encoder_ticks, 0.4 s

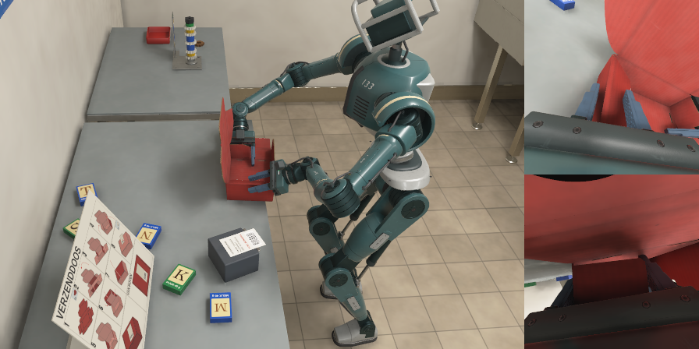R joints 47 40 -67 78 121 -51 98, 494 -87 818, 4 86 -51, -100 5 -1, 81. L joints 68 42 -112 122 -15 -70 121, 470 97 864, 88 -22 -43, -10 -96 28, 38. Torso joints 388. Base. Camera 651 1480 1985, -12 -78 -61, -99 12 4
2584,2508,1285,2936,3427,1463,3158,81,2820,2521,778,3439,1883,1254,3419,38,388,0,0,2048

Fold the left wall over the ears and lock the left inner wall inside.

2580,2505,1276,2933,3410,1468,3145,81,2944,2460,773,3369,2261,1304,3194,38,388,0,0,2048
